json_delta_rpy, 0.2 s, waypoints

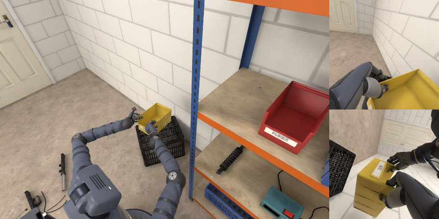R 617 339 679, 85 30 -42, -31 95 7, 0, tips 16 39 124, 20 51 126, 7 51 126, -12 51 122, -27 49 109. L 605 485 684, 74 -10 -66, -6 -99 8, 0, tips 15 -40 124, 21 -53 125, 4 -52 126, -12 -50 121, -27 -50 109. Camera 109 -393 1707, 46 55 -70, 71 -70 -8

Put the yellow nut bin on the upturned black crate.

{"right": {"position": {"x": 0.0, "y": -1.2, "z": -19.2}, "rotation": {"roll": 0.4, "pitch": -0.2, "yaw": 0.1}, "thumb": {"thumb_x": 1.1, "thumb_y": 27.6, "thumb_z": -13.2}, "index": {"index_x": -0.8, "index_y": -13.7, "index_z": -5.9}, "middle": {"middle_x": -2.0, "middle_y": -13.0, "middle_z": -8.0}, "ring": {"ring_x": 1.3, "ring_y": -8.8, "ring_z": -4.5}, "little": {"little_x": 0.1, "little_y": 0.4, "little_z": -0.3}}, "left": {"position": {"x": -0.6, "y": -0.6, "z": -20.2}, "rotation": {"roll": -0.1, "pitch": -0.3, "yaw": -0.3}, "thumb": {"thumb_x": 3.0, "thumb_y": -29.9, "thumb_z": -15.0}, "index": {"index_x": -2.0, "index_y": 18.5, "index_z": -9.3}, "middle": {"middle_x": 0.2, "middle_y": 4.8, "middle_z": -2.0}, "ring": {"ring_x": 0.3, "ring_y": 1.6, "ring_z": -0.7}, "little": {"little_x": 0.1, "little_y": 0.0, "little_z": -0.7}}}
